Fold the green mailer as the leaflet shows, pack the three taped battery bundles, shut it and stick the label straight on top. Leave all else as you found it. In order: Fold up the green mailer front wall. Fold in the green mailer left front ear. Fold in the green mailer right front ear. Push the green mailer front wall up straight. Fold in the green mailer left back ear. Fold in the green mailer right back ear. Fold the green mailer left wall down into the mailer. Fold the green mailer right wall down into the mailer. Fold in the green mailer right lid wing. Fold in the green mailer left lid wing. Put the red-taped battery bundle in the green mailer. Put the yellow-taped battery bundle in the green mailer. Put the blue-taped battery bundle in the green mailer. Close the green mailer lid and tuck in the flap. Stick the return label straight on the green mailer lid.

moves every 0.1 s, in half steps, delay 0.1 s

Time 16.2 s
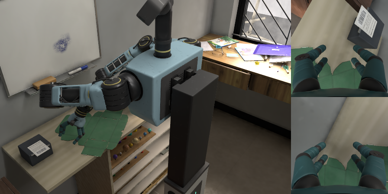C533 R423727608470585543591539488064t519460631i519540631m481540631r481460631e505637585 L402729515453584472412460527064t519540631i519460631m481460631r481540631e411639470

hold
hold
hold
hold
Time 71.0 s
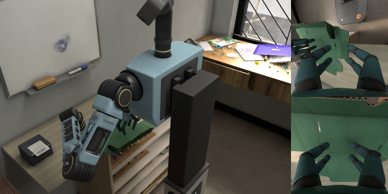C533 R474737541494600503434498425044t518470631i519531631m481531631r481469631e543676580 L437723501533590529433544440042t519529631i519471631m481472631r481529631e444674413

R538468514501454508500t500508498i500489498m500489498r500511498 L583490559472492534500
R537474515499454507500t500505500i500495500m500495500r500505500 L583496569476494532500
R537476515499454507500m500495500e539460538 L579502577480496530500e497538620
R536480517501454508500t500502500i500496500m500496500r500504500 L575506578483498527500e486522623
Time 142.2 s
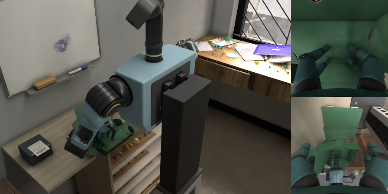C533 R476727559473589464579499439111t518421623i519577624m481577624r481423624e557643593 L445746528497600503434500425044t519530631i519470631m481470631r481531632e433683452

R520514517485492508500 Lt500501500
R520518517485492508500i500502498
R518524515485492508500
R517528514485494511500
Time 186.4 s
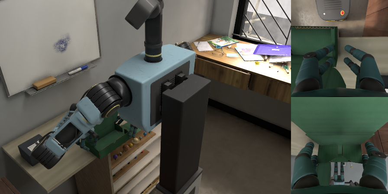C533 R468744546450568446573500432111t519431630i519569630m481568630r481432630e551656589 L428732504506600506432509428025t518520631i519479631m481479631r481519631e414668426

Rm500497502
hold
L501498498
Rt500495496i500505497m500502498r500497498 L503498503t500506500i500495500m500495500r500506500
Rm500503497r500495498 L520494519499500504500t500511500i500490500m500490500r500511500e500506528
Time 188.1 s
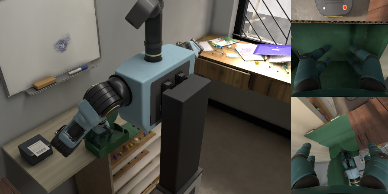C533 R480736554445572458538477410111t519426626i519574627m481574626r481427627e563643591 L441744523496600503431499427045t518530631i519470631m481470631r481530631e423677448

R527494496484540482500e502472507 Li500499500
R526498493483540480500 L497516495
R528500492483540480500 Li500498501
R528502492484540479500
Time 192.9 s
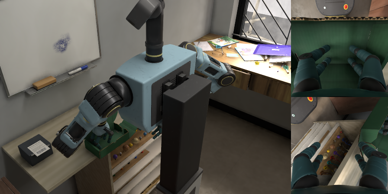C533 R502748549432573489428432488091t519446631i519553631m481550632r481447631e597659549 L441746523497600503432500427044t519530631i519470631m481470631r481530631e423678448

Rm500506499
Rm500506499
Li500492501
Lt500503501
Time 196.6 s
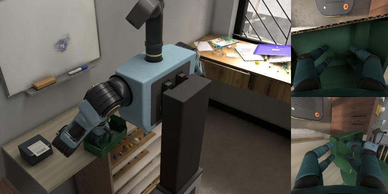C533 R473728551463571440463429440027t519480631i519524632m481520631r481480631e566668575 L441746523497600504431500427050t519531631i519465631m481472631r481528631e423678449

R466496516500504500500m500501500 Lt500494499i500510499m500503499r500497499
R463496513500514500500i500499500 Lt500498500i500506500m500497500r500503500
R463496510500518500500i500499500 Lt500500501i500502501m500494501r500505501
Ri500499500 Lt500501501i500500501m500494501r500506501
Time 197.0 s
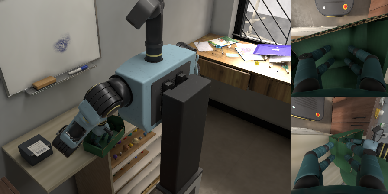C533 R468728553465570438465429439026t519480631i519523632m481520631r481480631e561670575 L441746523496600503431500427038t518527630i519473630m481479629r481521629e423678449

R485498503503510500500 Li500498501m500495501
Lt501502501r500504501
Ri500501500 Lm500497501
R496500499500502500500i500501500 Li500496501
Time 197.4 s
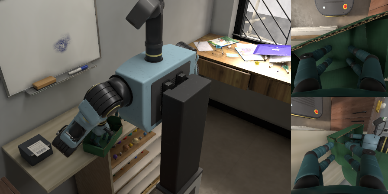C533 R465727554462571441461429441024t519480631i519520631m481520631r481480631e560671575 L441746523496600503431499427036t518527630i519475630m481473630r481526630e423678449

Ri500501500 Lr500502500
Lt500503501
R498502499 Lm500499500
R505504507501496498500
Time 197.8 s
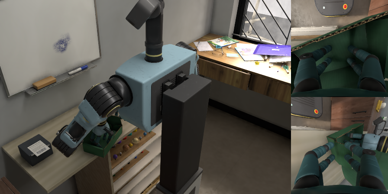C533 R465727554461571441461429441023t519480631i519520631m481520631r481480631e560671575 L441746523496600503431499428036t518527630i519475629m481471631r481529631e423678449

R513506519504488498500
R520510529505480497500i500501501
R520512535508474496500
R521516541508476496500i500499500
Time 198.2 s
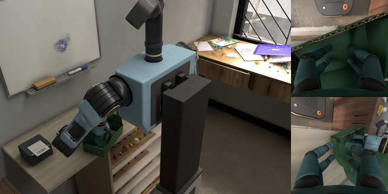C533 R467728557466572440465431437025t519480631i519521631m481520631r481480631e559670576 L441746523496600503431499427036t518527630i519474629m481471631r481529631e423678449

R523520548508480496500i500499500
R523524553507488495500
R525526557507494495500
R524524559 L501504493502498501500
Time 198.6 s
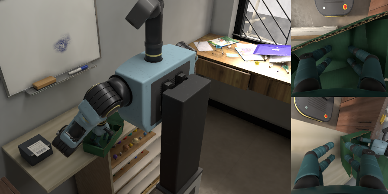C533 R471732566474575439470434431024t519480631i519520631m481520631r481480631e556669578 L441746523496600503431499427036t518527630i519475629m481471631r481529631e423678449

R524522562504500498500 L498490493502496501500
R508516559 L494482492502488501500
R489510554 L487482494503476500500
R466502544 L483486496500468500500i500498501m500499500r500501500
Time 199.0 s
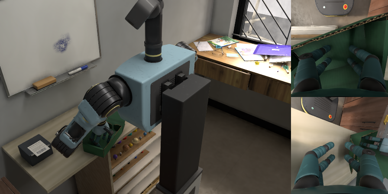C533 R474735576475576440470435430024t519480631i519520631m481520631r481480631e555668579 L440745523496600503434499425042t518530631i519472630m481471631r481529631e423678448

R449500536 L478492498500462500500
R453498526 L478494498500462500500
L478496498500460500500
L484506497500470500500
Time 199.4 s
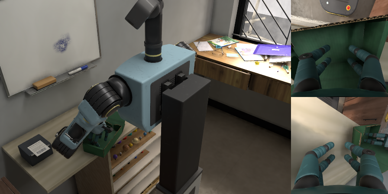C533 R467736582475576440470435430024t519480631i519520631m481520631r481480631e545669580 L437743523495600502451500413044t518530631i519470631m481470631r481530631e424678447

L493518496
L498526499
L500526497
L500520497
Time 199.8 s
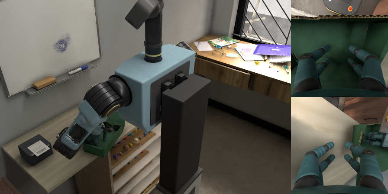C533 R466735583475577441470436430024t519480631i519520631m481520631r481480631e544669580 L436746523495600501460499408044t518530631i519470631m481470631r481530631e425679447

hold
hold
Lt500501501i500498501
hold
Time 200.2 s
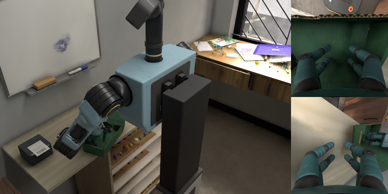C533 R466736583475577441470436430024t519480631i519520631m481520631r481480631e543669580 L436746523496600502460500408043t518530630i519471630m481470631r481530631e425679447

hold
R488504477
R479506454 Li500497501
R472498437
R471484434499500502500 Li500497502
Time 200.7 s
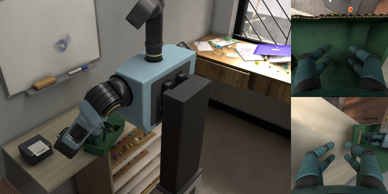C533 R465736580475577441470436430024t519480631i519520631m481520631r481480631e543670579 L436746523496600501460500408043t518530631i519471630m481470631r481530631e425679448

R471470434496500502500
R473464436495500503500 Li500497502
R473464436492500504500 Li500496502
R473468436489500504500
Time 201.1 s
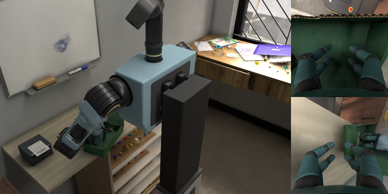C533 R460733569475576440470435430023t519480631i519520631m481520631r481480631e544671578 L436746523496600501460500408043t518530631i519471631m481470631r481530631e425679447

R474480434489500504500 Lt501502501
R473492436489500504500
R476508441492500504500 Li500495501
R479522451495500503500 L499516494500498503500
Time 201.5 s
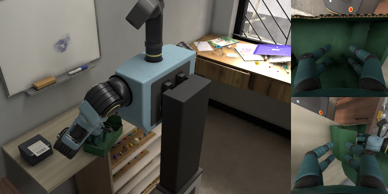C533 R456729559473572436472430434023t519480631i519520631m481520631r481480631e543673576 L436746523496600502460500408043t519530631i519471631m481470631r481530631e425679447

R485534464
R491540477i500501500 Lt500502501i500494501
R494540485
R496540492504500498500 Li500494502
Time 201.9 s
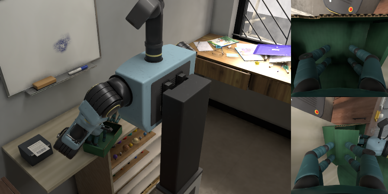C533 R453733552472570434473428436025t519480631i519521631m481520631r481480631e541675574 L436746523496600501460500408043t519530631i519471631m481470631r481530631e425679447

R498534496512500495500m500498500
R500530497523500491500i500497499m500497499
R498524496533500486500m500496499 Lt500503501
R498516493538500482500i500496499m500495499e490498502
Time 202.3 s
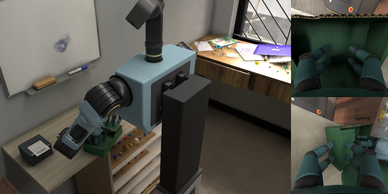C533 R453739551474573437471432433027t519480631i519523632m481523632r481480631e539676572 L436746523496600501461500408043t518530631i519470631m481470631r481530631e425679447

R496512492541500482500i500496499 Li500493501
R498512490544500482500i500496499m500495499
R496512492544500482500i500495499 Lt501504501
R498510493544500482500m500495499
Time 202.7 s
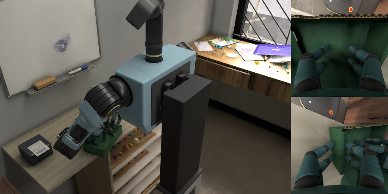C533 R453741550481587454466451420025t519480631i519522631m481522631r481480631e537676573 L436746523496600501461500408043t518529631i519470631m481470631r481530631e425679447

R497510495543500483500i500496500
R497510495543500483500
R497512495544502482500
R497510495541502482500m500497500
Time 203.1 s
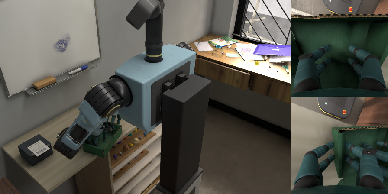C533 R452743550490597476463474411023t519480631i519519631m481519631r481480631e532675572 L436746523496600501460500408043t519529631i519470631m481470631r481530631e425679448

R497506497529500487500 Lt500505500
R498504499516500493500i500499500m500498500 Li500493501
R502502501m500499500
Lt500506501
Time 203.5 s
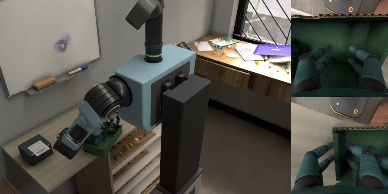C533 R452744549498600494461494408022t519480631i519518631m481518631r481480631e526676570 L436746523497600502460500408043t519530631i519470631m481470631r481530631e425679447

Ri500501500m500500501 Li500492502
Rm500501500
R502502501493500502500t500505500m500499500r500506500
R503500505481500507500m500499500 Lt501506502
R505498509468500513500t500505500m500499500 Li500491502
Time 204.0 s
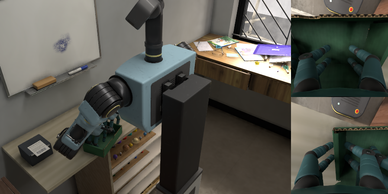C533 R452744550498600494461494408023t519480631i519519631m481519631r481480631e526676570 L436746523497600502461500408043t518530631i519471631m481470631r481530631e425679447

R507498511462500518500t500503499i500494499m500493498r500506498
R507498511459500518500t500509495i500482493m500480492r500515493
R507498511459500518500t500515493i500471487m500470486r500524488
R505496509466500516500t500516492i500471485m500470484r500526486 Li500491501
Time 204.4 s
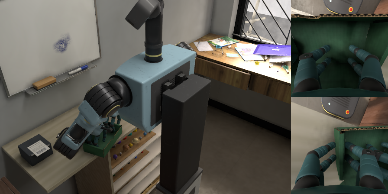C533 R453744551490597476462474411017t519485631i519518631m481519631r481485631e532676572 L436746523497600501460500408044t519530631i519470631m481470631r481530631e425679447

R504494508478500510500t500514494r500524488 Lt500506501
Ri500473486m500472485 Li500491501
Rt500513495i500480489m500479489r500523488
Rt500512495 Lt500507501
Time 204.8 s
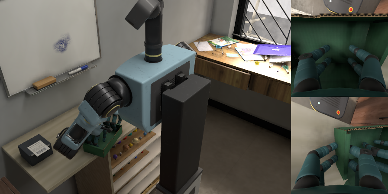C533 R453744551485591462465459416005t519489628i519511629m481511629r481489629e536676573 L436746523497600501461500408044t519530631i519470631m481470631r481530631e425679447

Ri500479489
R500494500500500500500t500510496i500481491m500481490r500519490
R498494499511500496500t500506498i500486494m500485493r500514494
R498496496523500491500t500504499i500490495m500489495r500511495
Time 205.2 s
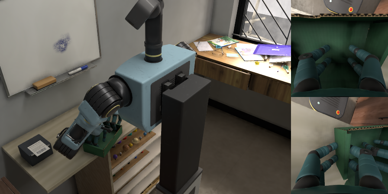C533 R453744552484591462465459416005t519490628i519511629m481511629r481490629e536676573 L436746523497600501461500408044t519530631i519470631m481470631r481530631e425679447

R497496495534500487500t500502500i500492497m500491497r500508497
R497500495540500484500t500501500i500494498m500493498r500507498
R497502495543500483500t500501500i500496498m500495498r500505498
R497502495540500484500t500501500i500497499m500497498r500505498
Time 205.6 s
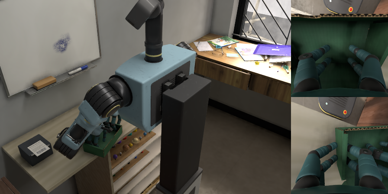C533 R453744551491597477462475411006t519488629i519511629m481511630r481489630e533675573 L436746523496600501461500408044t519530631i519470631m481470631r481530631e425679447

R498502496529500487500i500498499m500498499r500504498
R498502499t500501500i500499499
Rt500501500i500499500r500503499 Lt500507500i500491501
Rt499500500m500499500
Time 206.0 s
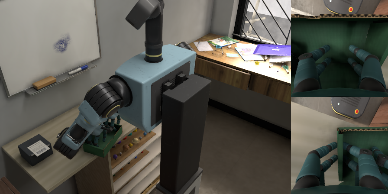C533 R453744551498600494461494408007t519488630i519511629m481511629r481489630e527675571 L436746523496600501461500408044t519530631i519470631m481470631r481530631e425679448

Ri500499500
hold
Rt501500500i500499500m500499500r500501500 Lt499506501
Rt501500500i500500499m500499500r500500499
Rt501498500i500502500m500502500r500498500
Rt500496500i500504500m500504500r500496500
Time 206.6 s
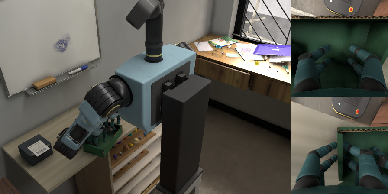C533 R453744551498600495461495408008t519488630i519512629m481512630r481488630e527675571 L436746523497600502461500408046t518531631i519470631m481470631r481530631e425679447

Rt500496500i500504500m500504500r500496500 Lt500505502i500491502
Rm500503500
Rt500497501i500503501m500503501r500496501
Rt500497501i500503502m500503501r500496501 Lt500505501
R500498500t500497501i500503502m500503501
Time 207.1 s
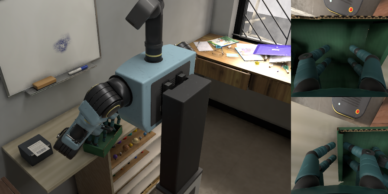C533 R453745551498600495461495408017t519483630i519516630m481516630r481483630e527675571 L436746523496600501461500408046t519531631i519469631m481470631r481530631e425679447

R500496500i500503501m500503501
R500494500 Lt500504501
R500492500r500499500
hold
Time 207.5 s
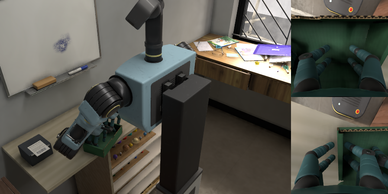C533 R453744551498600495461495408022t519481631i519520631m481519631r481481631e527675571 L436746523497600501461500408046t519531631i519469631m481470631r481530631e425679447

hold
R501498498
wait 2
Lt500503500i500492501
R498494499
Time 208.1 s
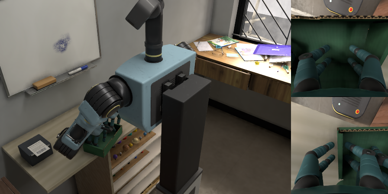C533 R453743551498600495461495408023t519481631i519520631m481519631r481480631e527675571 L436746523497600501461500408046t519531631i519469631m481470631r481530631e425679447

R498468499
R499440502
R499432510499500502500
R500442521496500502500
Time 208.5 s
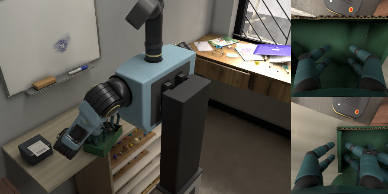C533 R453737551498600495461495408023t519481631i519520631m481519631r481480631e527674572 L436746523497600502461500408046t519531631i519469631m481470631r481530631e425679447

R501470527 Lt500503501
R500496528496500502500
R500516521
R501524511497500500500 Lt500502501
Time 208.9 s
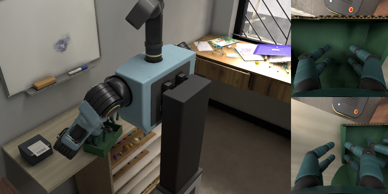C533 R453733555497600493461492408023t519481631i519520631m481519631r481480631e529672575 L436746523497600502461500408046t519531631i519469631m481470631r481530631e425679447

R500520503 Li500493501
R502514501
R502500501m500501501
R500486503
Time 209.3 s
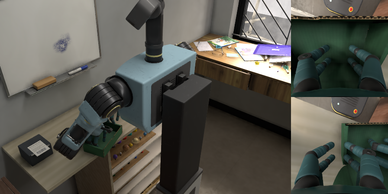C533 R453734556496600491462491408023t519481631i519520630m481519630r481480631e529672575 L435746522496600502461500408046t519530631i519468631m481470631r481530631e425679447

R502484501
R500486500 Li500494501
hold
Li500494502
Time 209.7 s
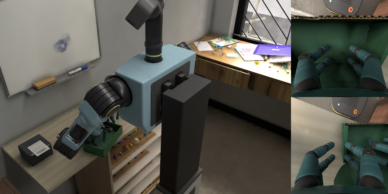C533 R453732556497600492461491408023t519481631i519520631m481520631r481480631e529672576 L435746523496600501461500408046t519531631i519469631m481470631r481530631e425679447

Lt499502502
Li500495502
R505484509495500503500
R515454528486500507500
R523436548478496510500
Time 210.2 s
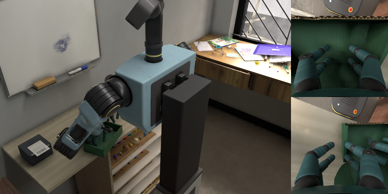C533 R453731557496599491461490408023t519481631i519520631m481520631r481480631e530672576 L436746522496600501461500408045t518530632i519469632m481470631r481530631e425679448

R524436559474486509500 Lt500503500
R515450554477474509500 Li500496501
R502466541484464507500
R491478526492458506500
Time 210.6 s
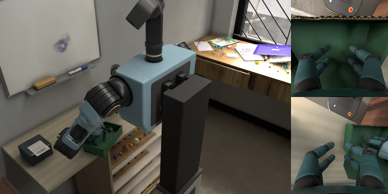C533 R457721565492597477470476408023t519481631i519520631m481520631r481480631e537667581 L436746523496600501461500408046t518531631i519470631m481470631r481530631e425679447

R485486518496454505500 Lt500501500
R482490516499452504500
R483492514499452504500
R481490513499452504500 Li500495501
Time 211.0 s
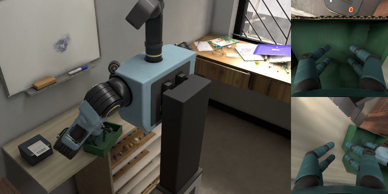C533 R454718569496596473496473404023t519481631i519520631m481520631r481480631e534665583 L436746523497600502461500408046t519531631i519470631m481470631r481530631e425679447

R481490513499454504500 Lt500500501
R481490513499454504500
R481492513499454504500
R483492514499452504500
